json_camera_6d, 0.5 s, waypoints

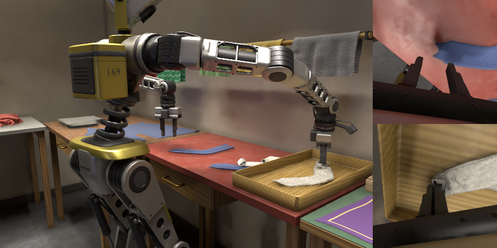R 492 133 1078, 8 95 30, -44 30 -85, 2. L -79 44 1353, 2 98 18, 94 4 -34, 45. Base. Camera 1130, -2 -98 -18
{"right": {"position": [0.492, 0.133, 1.078], "rotation": [0.896, 0.062, -0.439, -0.436, 0.304, -0.847], "gripper": 0.002}, "left": {"position": [-0.079, 0.044, 1.353], "rotation": [0.346, -0.179, 0.921, 0.938, 0.045, -0.343], "gripper": 0.045}, "base": [0.000, 0.000, 0.000]}

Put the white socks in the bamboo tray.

{"right": {"position": [0.494, 0.138, 1.084], "rotation": [0.905, 0.060, -0.422, -0.423, 0.243, -0.873], "gripper": 0.013}, "left": {"position": [-0.079, 0.044, 1.353], "rotation": [0.346, -0.179, 0.921, 0.938, 0.045, -0.344], "gripper": 0.045}, "base": [0.000, 0.000, 0.000]}
